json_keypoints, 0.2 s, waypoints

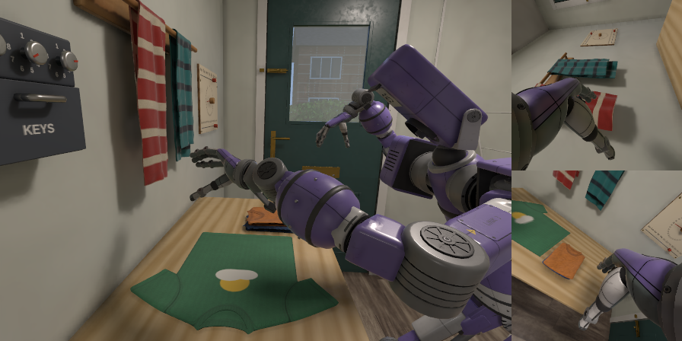R 304 -449 318, 0 0 -100, 100 0 0, 96, tips 15 -12 123, 21 106 124, 4 106 125, -13 107 122. L 739 76 285, 92 -7 -38, -14 84 -52, 96, tips 15 12 123, 21 -106 124, 4 -106 125, -13 -107 122. Base. Camera 549 709 449, 7 -97 -21, -100 -7 2
{"right": {"points": [304.2, -449.4, 437.7, 246.2, -449.4, 317.6, 362.2, -449.3, 317.7], "thumb": [14.9, -12.0, 123.1], "index": [21.1, 105.6, 124.2], "middle": [3.9, 106.3, 125.3], "ring": [-12.6, 106.7, 121.6]}, "left": {"points": [627.7, 84.2, 330.0, 730.2, 124.6, 254.9, 747.0, 26.6, 314.7], "thumb": [15.1, 12.1, 123.1], "index": [21.1, -105.8, 124.2], "middle": [4.0, -106.3, 125.3], "ring": [-12.5, -106.9, 121.6]}, "base": [0.0, 0.0, 0.000]}

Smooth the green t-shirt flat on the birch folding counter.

{"right": {"points": [304.2, -449.3, 437.6, 246.2, -449.3, 317.6, 362.2, -449.2, 317.6]}, "left": {"points": [674.9, 130.3, 307.2, 703.3, 170.6, 183.4, 785.7, 108.4, 236.4], "thumb": [15.1, 12.0, 123.1], "index": [21.1, -105.7, 124.2], "middle": [4.0, -106.2, 125.3]}, "base": [0.0, -0.1, 0.000]}
